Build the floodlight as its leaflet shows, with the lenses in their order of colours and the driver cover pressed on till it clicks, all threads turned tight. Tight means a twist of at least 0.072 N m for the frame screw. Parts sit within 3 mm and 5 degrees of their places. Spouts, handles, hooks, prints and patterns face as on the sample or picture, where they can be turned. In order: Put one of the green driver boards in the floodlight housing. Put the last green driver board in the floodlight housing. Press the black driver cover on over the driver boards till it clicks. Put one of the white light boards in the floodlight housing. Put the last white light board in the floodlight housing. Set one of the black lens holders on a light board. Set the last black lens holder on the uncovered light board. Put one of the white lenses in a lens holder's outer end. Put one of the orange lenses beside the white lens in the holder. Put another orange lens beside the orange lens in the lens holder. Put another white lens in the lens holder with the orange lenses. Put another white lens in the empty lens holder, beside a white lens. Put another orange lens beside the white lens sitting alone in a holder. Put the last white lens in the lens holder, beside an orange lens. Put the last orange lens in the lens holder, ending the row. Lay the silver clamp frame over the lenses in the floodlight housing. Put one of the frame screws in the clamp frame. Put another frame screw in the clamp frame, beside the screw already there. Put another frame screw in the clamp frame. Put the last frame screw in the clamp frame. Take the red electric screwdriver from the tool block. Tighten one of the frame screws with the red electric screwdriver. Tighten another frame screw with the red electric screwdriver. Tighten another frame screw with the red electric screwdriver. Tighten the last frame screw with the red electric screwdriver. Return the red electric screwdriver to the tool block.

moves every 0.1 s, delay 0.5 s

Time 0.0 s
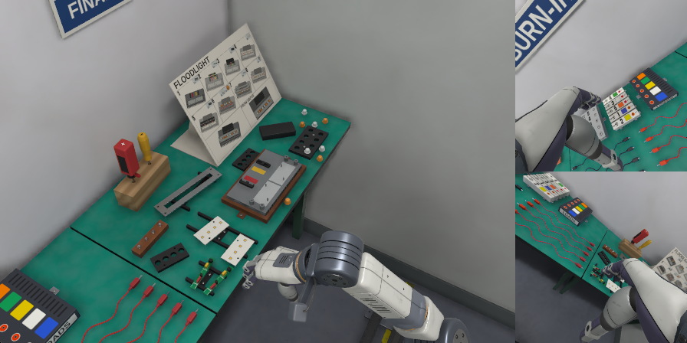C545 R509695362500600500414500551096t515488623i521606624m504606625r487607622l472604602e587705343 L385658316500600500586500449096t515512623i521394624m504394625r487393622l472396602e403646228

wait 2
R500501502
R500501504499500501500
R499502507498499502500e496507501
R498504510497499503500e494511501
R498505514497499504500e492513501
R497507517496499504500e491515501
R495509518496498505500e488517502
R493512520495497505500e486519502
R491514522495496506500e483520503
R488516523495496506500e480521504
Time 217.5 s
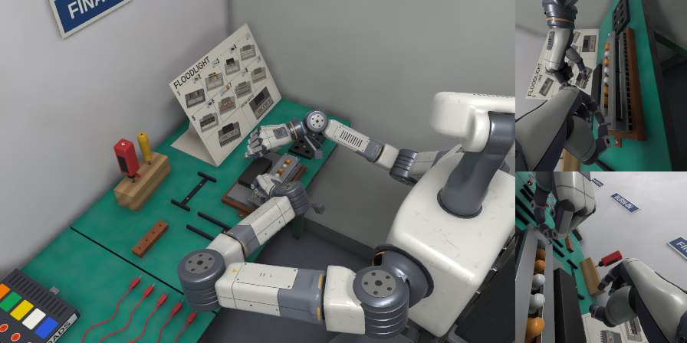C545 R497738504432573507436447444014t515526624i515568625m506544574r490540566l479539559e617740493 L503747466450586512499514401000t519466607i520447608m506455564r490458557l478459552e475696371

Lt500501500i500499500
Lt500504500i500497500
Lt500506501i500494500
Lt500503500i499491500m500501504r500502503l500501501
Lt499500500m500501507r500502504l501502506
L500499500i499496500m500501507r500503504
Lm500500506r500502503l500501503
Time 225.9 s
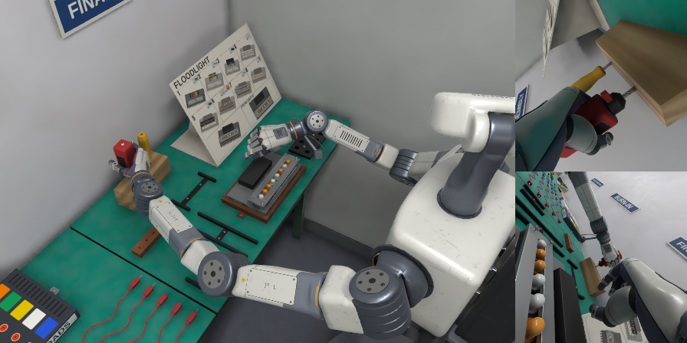C545 R497738504432573507436447444014t515526624i515568625m506544574r490540566l479539559e617740493 L399725487410506544456494410020t515474625i521438626m504439626r488440622l472436609e484712383

Lt503465487i499519493m500506496r500503498
Lt505456479i499524489m501509494r501506497l501503499
Lt505461481m501507496r501506497l501504499
Lt504464483
Li499521491m500501500
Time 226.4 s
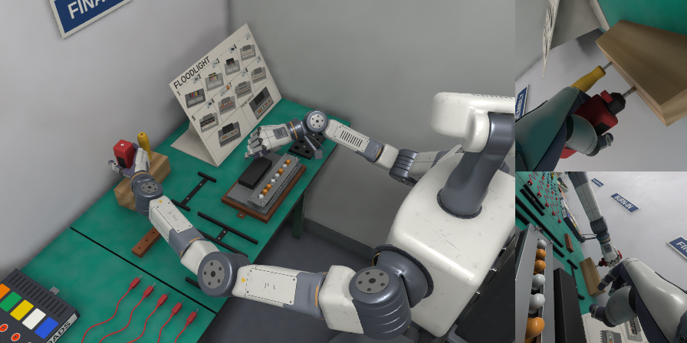C545 R497738504432573507436447444014t515526624i515568625m506544574r490540566l479539559e617740493 L399725487410506544456494410017t515475624i521438626m504447625r488448622l472436609e484712383

hold
hold
L502481501
L502462502e485476487
L502446502e480463485
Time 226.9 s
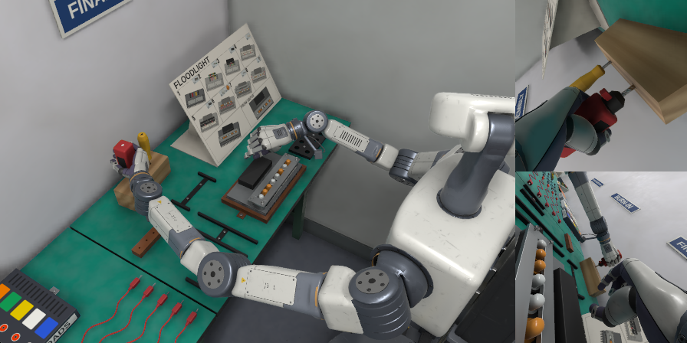C545 R497738504432573507436447444014t515526624i515568625m506544574r490540566l479539559e617740493 L398725487410505544456494410004t516468622i521443623m505454620r488450620l473439609e484712383

L504450500501501499500e481459486
L512465498501504499500i499519492m500502499r500503499e484470481
L522485497501508498500e491492477
L535498494500514498500
L543498493500518499500t503466484i504521492l500502500
L548497492500519500500
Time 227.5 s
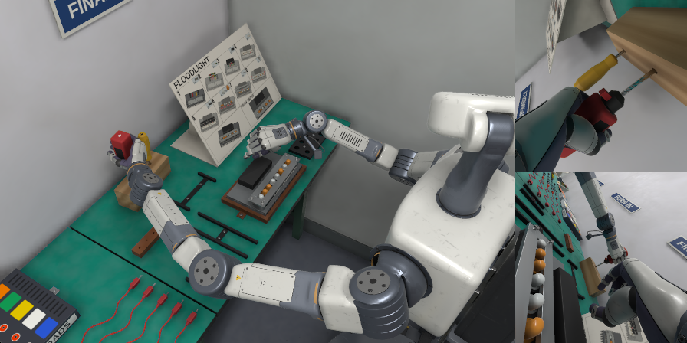C545 R497738504432573507436447444014t515526624i515568625m506544574r490540566l479539559e617740493 L399711487410505544456493411004t517468622i520443623m505454621r488451620l473439609e478700377

L549498493500519500500
L549499493500519500500
L548500493500520500500
L548499493500520500500
L548499494500520500500t502466484l500502500
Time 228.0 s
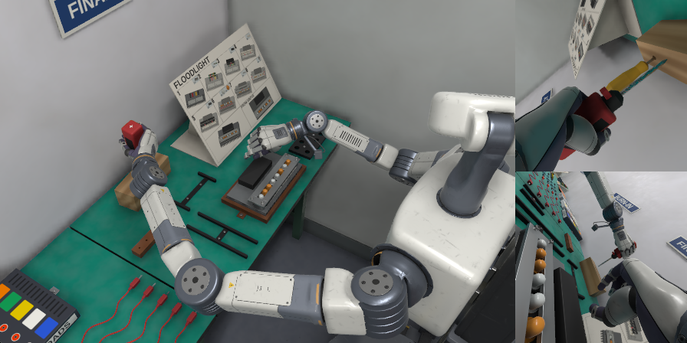C545 R497738504432573507436447444014t515526624i515568625m506544574r490540566l479539559e617740493 L412705486419506559441495419003t516466622i516442623m505455620r488452619l473441608e475700367

L548499495500520500500
L548500495500520500500
L547500494500520499500t501466485l500503499
L548501494500520499500
L548501494500520500500
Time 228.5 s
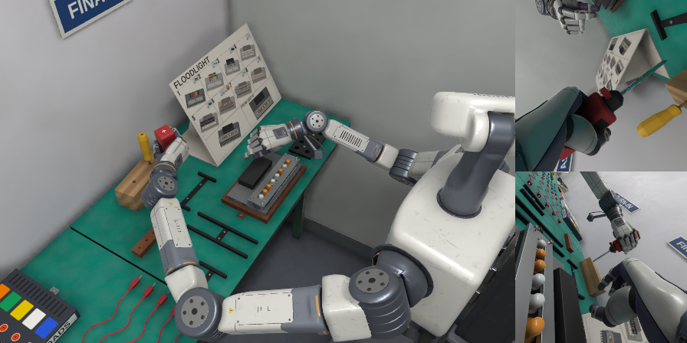C545 R497738504432573507436447444014t515526624i515568625m506544574r490540566l479539559e617740493 L437705484442506581418494443003t516466622i517442623m505455620r488452619l472442609e476708356

L548501495500519500500i503522492r500500501l499502500
L547501496500519500500
L547502496499520500500i502523491
L547503496499520500500i500521491r500499500l499504499
L545504496500519500500
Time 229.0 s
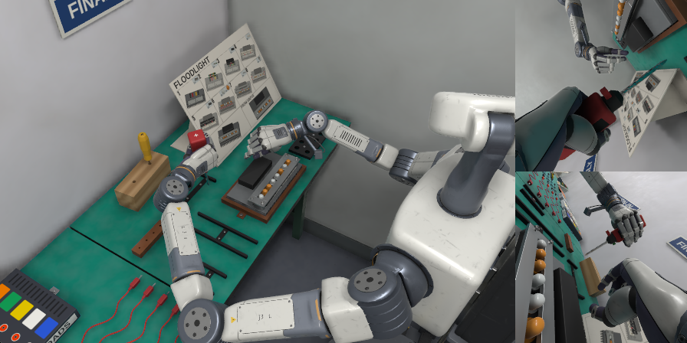C545 R497738504432573507436447444014t515526624i515568625m506544574r490540566l479539559e617740493 L462705482472506596404495473003t515466622i517442623m505455620r488452619l472443608e477712354

L539505497500516500500
L528505498499511500500
L515503499499506500500t501466485i503521492r500502499
hold
L500499500500501500500
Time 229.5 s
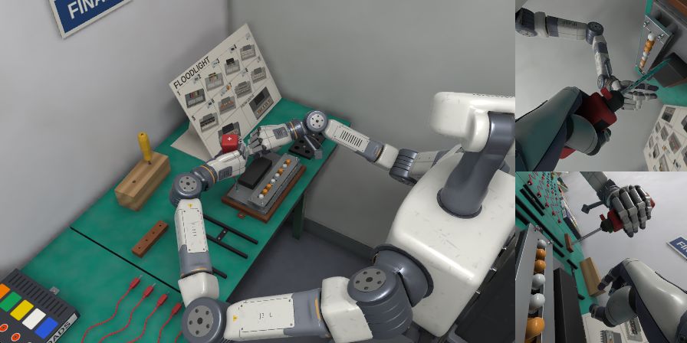C545 R497738504432573507436447444014t515526624i515568625m506544574r490540566l479539559e617740493 L487707480505507600400494505003t516467622i519442624m505455620r488451621l472442609e479714357

Li495513496r501500500
Lt500465484i493510497
L501500501
L502502503t500467485i497520492r500502499l500506499
L503504504500500499500t500469486i498523490
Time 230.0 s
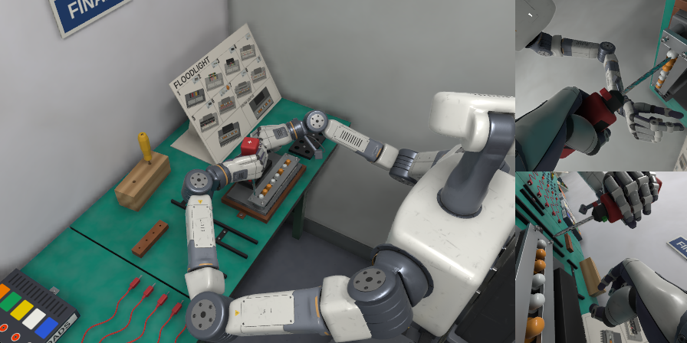C545 R497738504432573507436447444014t515526624i515568625m506544574r490540566l479539559e617740493 L500709479522507597403494522002t516467622i527445623m505456620r488452620l474441609e480716360

L502505503
L501505502i495518494l501506498
L500506501t500466485i493510497
L501508500
L501510499t501468486i498520492l501505499
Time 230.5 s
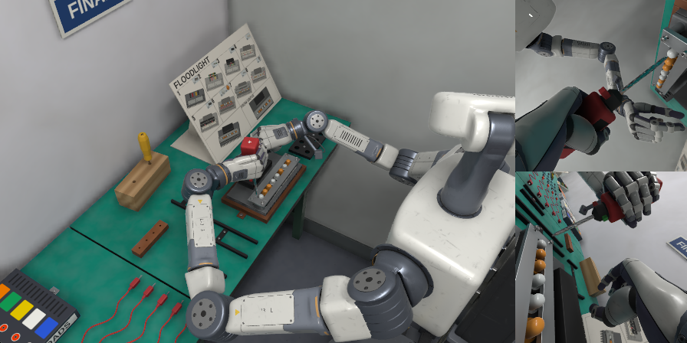C545 R497738504432573507436447444014t515526624i515568625m506544574r490540566l479539559e617740493 L500709479522506597403494523002t515464621i522440624m505455620r489452620l471442609e480716361

L500509499t501470487i499523491l503504499
hold
L499506500i497521492
hold
Li504521492r500499501l501502500
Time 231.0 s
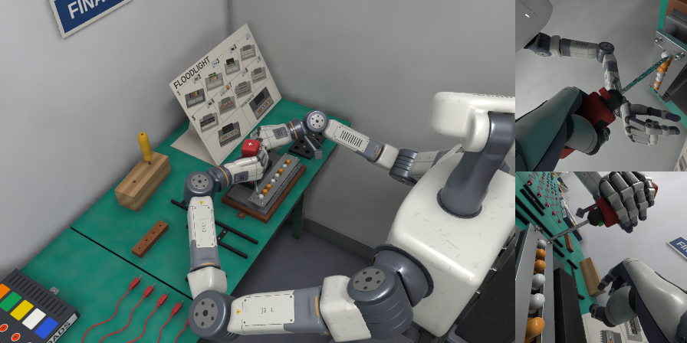C545 R497738504432573507436447444014t515526624i515568625m506544574r490540566l479539559e617740493 L501713480522506597403495523002t515464621i521440624m505455620r488453619l471443608e481719362

hold
hold
hold
Lr500499500l501503499
hold
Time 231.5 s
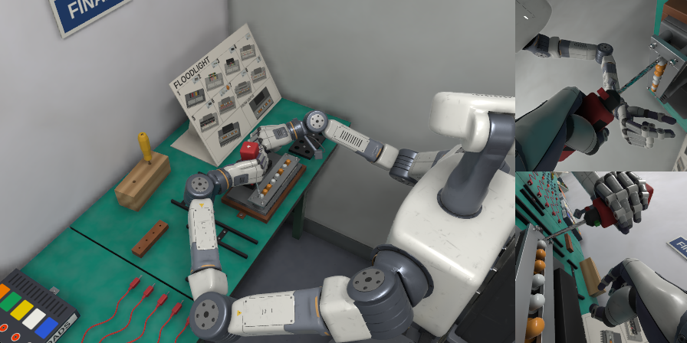C545 R497738504432573507436447444014t515526624i515568625m506544574r490540566l479539559e617740493 L500714480522506597403495523001t513464621i516441624m505456620r488453619l472445608e482719362

hold
Li502521492r500501499l501503499
L500504500
Lt502470487i500519494l500503499
Li494514496
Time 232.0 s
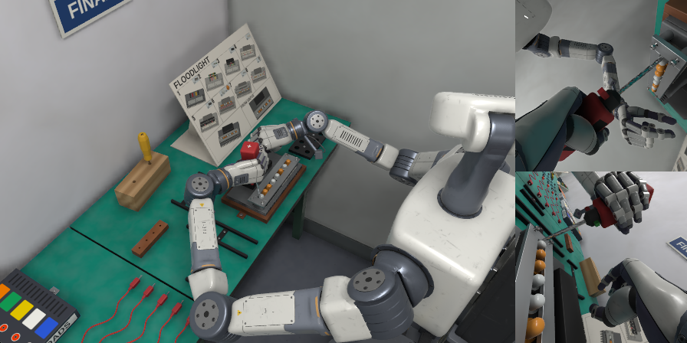C545 R497738504432573507436447444014t515526624i515568625m506544574r490540566l479539559e617740493 L501714480522506597403496523001t513464621i517442623m505455620r488452620l471444608e482719362

hold
Lt504470487i498519492
Li499521491l502505499
hold
hold
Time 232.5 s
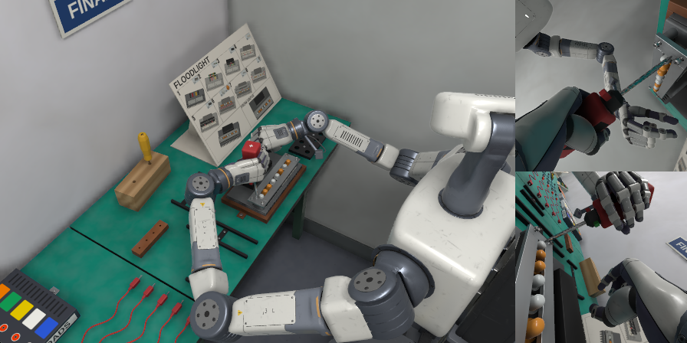C545 R497738503432573507436447444014t515526624i515568625m506544574r490540566l479539559e617740493 L501714480522507597403496523001t513465621i524443624m505455620r488452619l473443608e481719362

hold
hold
Li503520493l503503499
hold
hold
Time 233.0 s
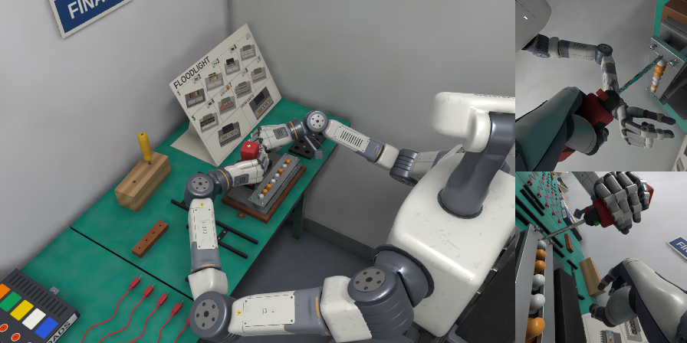C545 R497738504432573507436447444014t515526624i515568625m506544574r490540566l479539559e617740493 L501714480523507597403495523000t512465621i518444623m505455620r488452619l469446608e481719362

L500502501
hold
hold
Li503520492l501502500
hold
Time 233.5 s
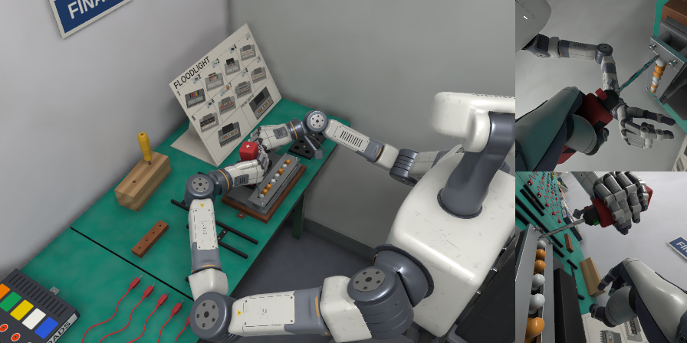C545 R497738504432573507436447444014t515526624i515568625m506544574r490540566l479539559e617740493 L501715480522506597403495523001t513465621i516443623m505455620r488452619l470448608e482719361

hold
L497501500500496501500i497514496
L496496500500493501500
L497488500500494501500t501470487i496515495l500505499
L499481500501497501500t501471488i498520492
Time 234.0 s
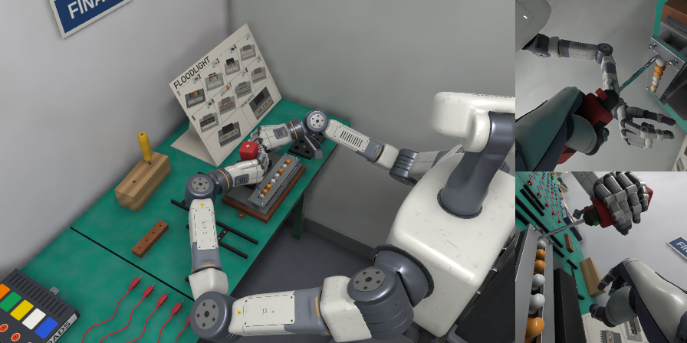C545 R497738504432573507436447444014t515526624i515568625m506544574r490540566l479539559e617740493 L501714480522506597403496523001t513465621i518442623m505455620r488452619l470448608e482719362

L500485500
Li500521492l502503499
hold
Li502521492
hold
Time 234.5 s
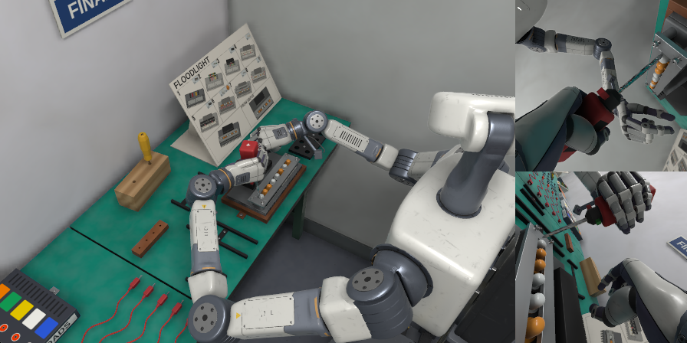C545 R497738504432573507436447444014t515526624i515568625m506544574r490540566l479539559e617740493 L500712480516507598401496516002t515465621i521441624m505455620r488452619l471446609e481718359

R503499499500502500500 L501500500500499501500i500520493l503504499
R507498497500505500500 L499500500500496504500t501469487i495513496l501506498
R513499494500510500500 L498500500499492507500
R518499491500514500500 L497500500499489509500t501470488i497518493
R522500489500516500500 L498501500499489509500i498521492
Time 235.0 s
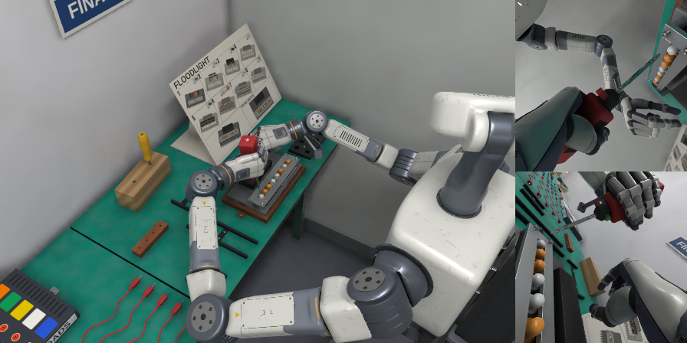C545 R497738504432573507436447444014t515526624i515568625m506544574r490540566l479539559e617740493 L500709480515506599401495516001t515465622i523443624m505455620r488452619l471446609e480717359

R522500489500516500500 L498500500499491507500
R519501491500514500500 L498500500500494505500
R515502493500511500500 Lt502470487i497519493
R509501496500508500500
R504500498 L500499500499500500500
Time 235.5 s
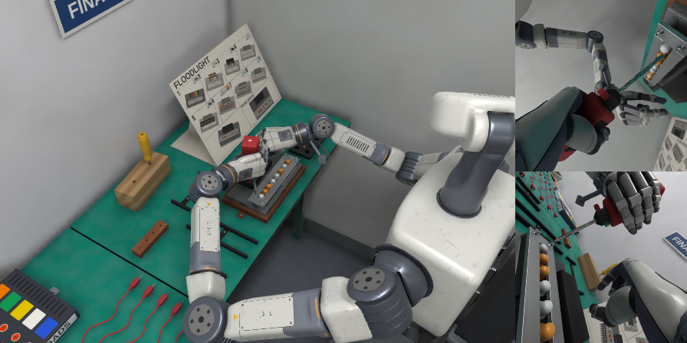C545 R501738502434574515430447453014t515526624i515568625m506544574r490540566l479539559e624742492 L498709481505507600401488506001t515464622i522441624m505456620r488452619l472446608e479715356

hold
hold
hold
L500502499499500498500
L500504499498500496500
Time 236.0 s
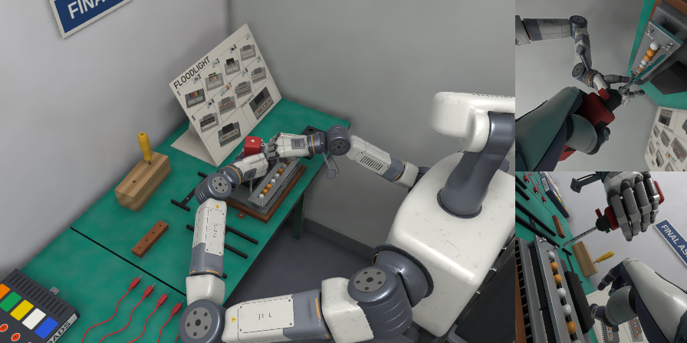C545 R510738499439573529421447469014t515526624i515568625m506544574r490540566l479539559e631749483 L497710481496507600402480497001t515465622i522442624m505456620r488452619l472446608e478713353

L500504500
Li498520492l503505498
hold
hold
Li496517494l502505498
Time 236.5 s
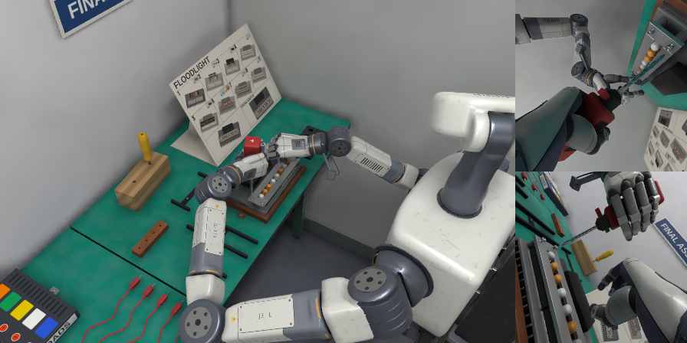C545 R510738499439573530421447470014t515526624i515568625m506544574r490540566l479539559e631749482 L497710481496508600402482497001t515465622i522442624m505456620r488452619l472446608e478713353

hold
hold
Lt503471488i498520492l501503499
hold
hold
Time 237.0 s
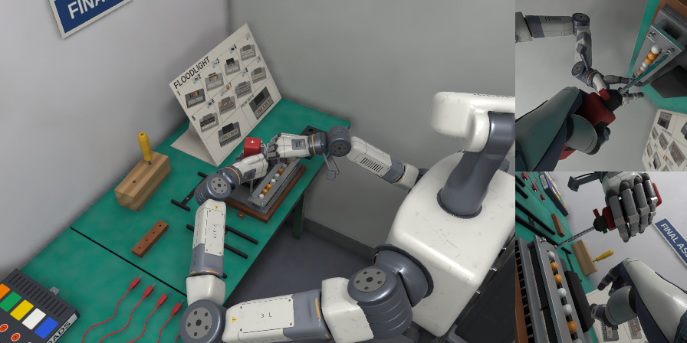C545 R510738499439573530421447470014t515526624i515568625m506544574r490540566l479539559e631749482 L497711481496509599401484497000t515465622i524443624m505456620r488452619l474445608e478713353

hold
hold
hold
hold
hold
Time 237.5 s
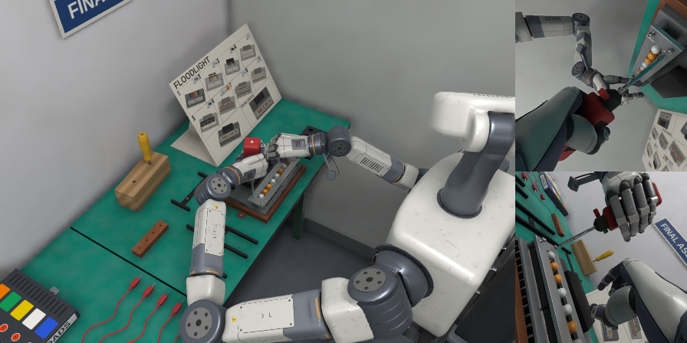C545 R510738499439573530421447470014t515526624i515568625m506544574r490540566l479539559e631749482 L497711481496509599401484497000t515464622i521443624m505456620r488452619l473446608e478713353

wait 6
L500503500
L499506500
L499506500
hold
hold
L500506500
L500512500
hold
L500512500t505471488
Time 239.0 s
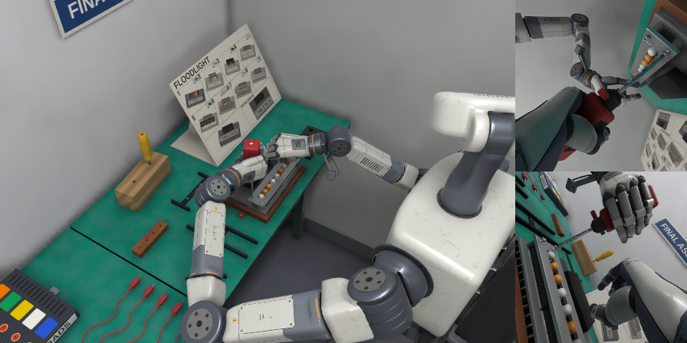C545 R510738499439573530421447470014t515526624i515568625m506544574r490540566l479539559e631749482 L497713481496509599401484497000t515464622i521443624m505456620r488452619l473446608e478714353

L499512500t507466483i499520492l501499501
hold
R499501501
Ll503502500
hold
hold
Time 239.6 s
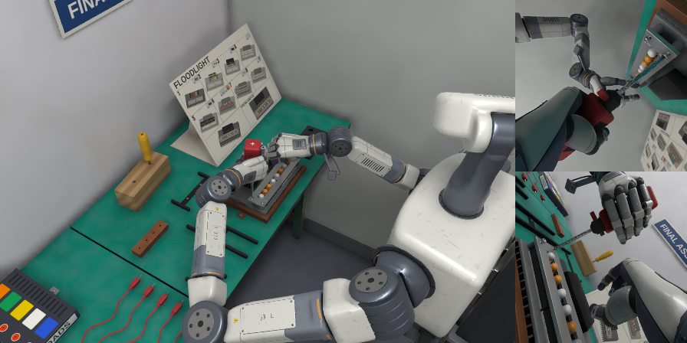C545 R511737498439573530421447470014t515526624i515568625m506544574r490540566l479539559e631749482 L497713481496510599401483497000t513464622i521443623m505455620r488452619l471446608e479714354

Ll501503499
hold
hold
L501509500
hold
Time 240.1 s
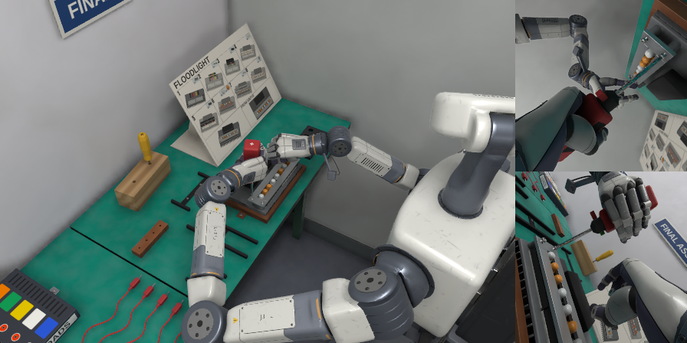C545 R511738498439573530421447470014t515526624i515568625m506544574r490540566l479539559e631749482 L497714481496510599402483497000t512463621i517443623m505455620r488452619l471443609e479714353

L501509500500500498500
hold
hold
hold
Ll500502500
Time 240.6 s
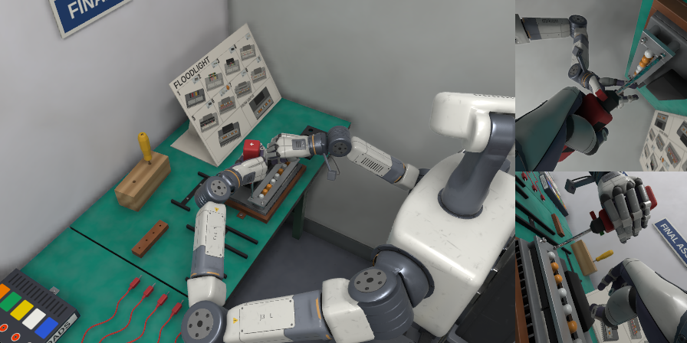C545 R511738498439573530421447470014t515526624i515568625m506544574r490540566l479539559e631749482 L497714481496510599402483497000t512463621i517443623m505455620r488452619l471444609e479714353

hold
hold
L501508499t508467484l501504499
hold
hold
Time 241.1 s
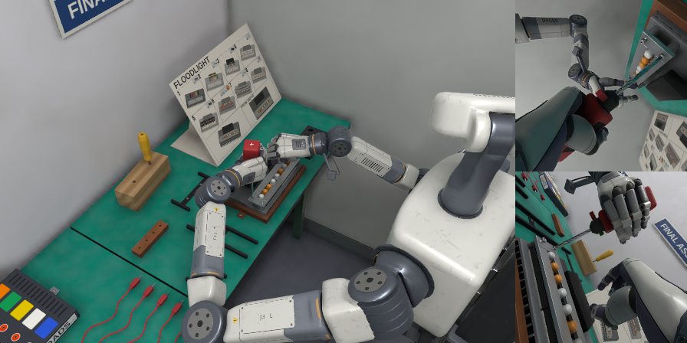C545 R510738498439573530421447470014t515526624i515568625m506544574r490540566l479539559e631749482 L497714481496510599401483497000t512463621i517443623m505455620r488452619l471444609e479714353

L501508500
hold
hold
hold
L502507499
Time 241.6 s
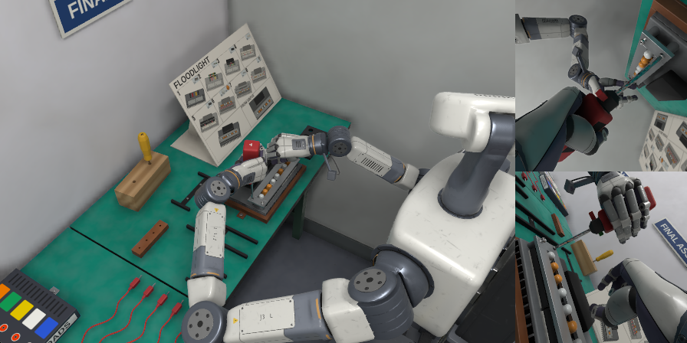C545 R510738498439573530421447470014t515526624i515568625m506544574r490540566l479539559e631749482 L497714481496510599402483497000t512464621i517443623m505455620r488452619l470445609e479715353

Lt505469485l501503500
hold
hold
L501502499500498499500
L500497499500495499500
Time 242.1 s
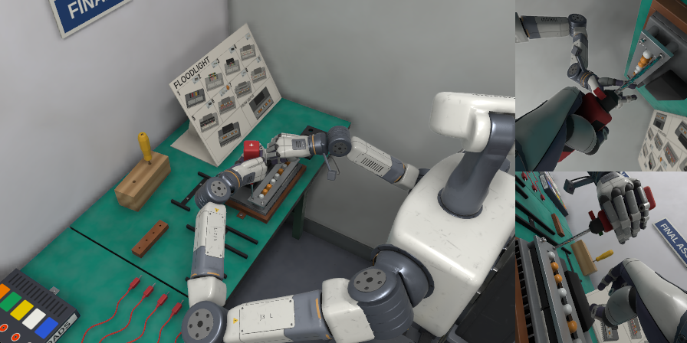C545 R510738499439573530421447470014t515526624i515568625m506544574r490540566l479539559e631749482 L496715481494510599401483496000t514463621i517444623m505455620r488452619l470445609e479715353

L500489499500495499500
L503483498501498499500
L510485494501502500500t502470486l502502499
L517493490500504500500
L520500489500505500500
L519503490500505499500l502504499
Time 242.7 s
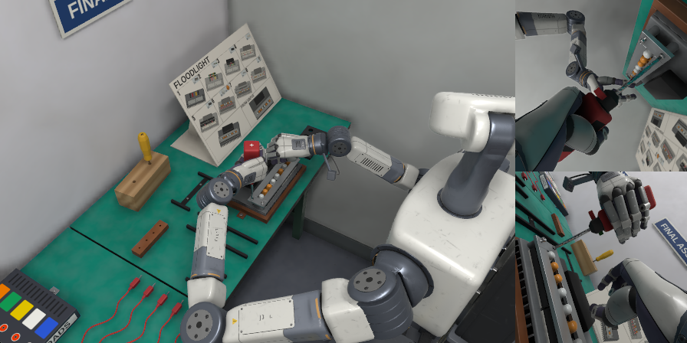C545 R510738499439574530421447470014t515526624i515568625m506544574r490540566l479539559e631750482 L496714481489510599402483491000t514462621i517444623m505455620r488452619l469444610e478713352

L513502493
hold
hold
hold
L499503501499500502500t501470486
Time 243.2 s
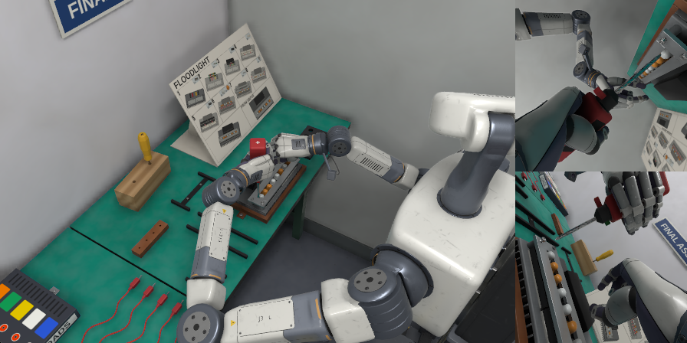C545 R510738499439573530421447470014t515526624i515568625m506544574r490540566l479539559e631749482 L503710477493509599401484495000t514462620i517444623m505455620r488452619l470445609e478712349

L498507502498500503500
L498508502498500503500
L499507501
hold
hold
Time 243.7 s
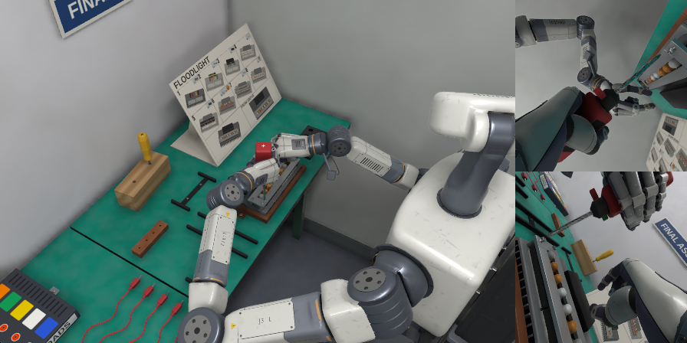C545 R510738499439573530421447470014t515526624i515568625m506544574r490540566l479539559e631749482 L505710476495509599401484497000t514462620i517444623m505455620r488452619l470446609e478713349

Lt500471486
hold
hold
L499504500
L499507500
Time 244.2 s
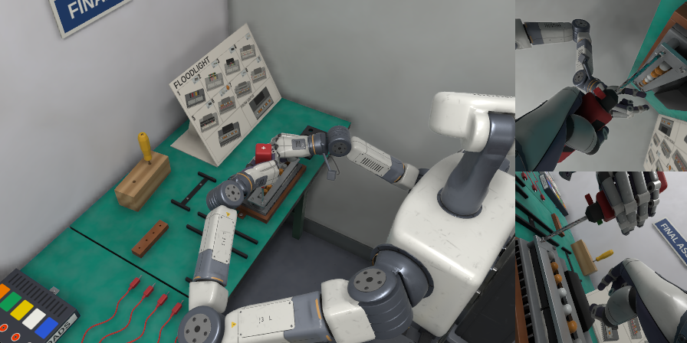C545 R510738499439573530421447470014t515526624i515568625m506544574r490540566l479539559e631749482 L504713477495510599402481497000t514462620i517444623m505455620r488452619l470446609e478713349

L500510500
L500513500
R499501501 L499513500
Lt507468484l504501500
hold
L499513500
hold
